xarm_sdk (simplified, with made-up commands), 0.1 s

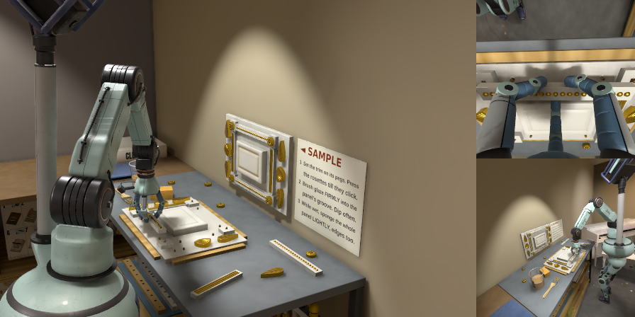R 290 431 70, 0 -1 -100, 52 85 -1, 35, tips 0 -24 146, 21 12 146, -24 14 147. Base. Camera -225 -1157 755, 46 84 -27, 88 -48 1
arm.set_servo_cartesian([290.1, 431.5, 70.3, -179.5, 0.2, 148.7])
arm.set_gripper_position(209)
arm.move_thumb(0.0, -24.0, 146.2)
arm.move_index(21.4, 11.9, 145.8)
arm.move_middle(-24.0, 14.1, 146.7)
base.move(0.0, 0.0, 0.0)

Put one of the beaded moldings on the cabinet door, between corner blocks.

arm.set_servo_cartesian([288.8, 435.0, 67.2, -179.5, 0.2, 149.2])
arm.set_gripper_position(121)
arm.move_thumb(0.0, -19.4, 144.6)
arm.move_index(16.3, 9.9, 144.0)
arm.move_middle(-16.4, 9.1, 144.0)
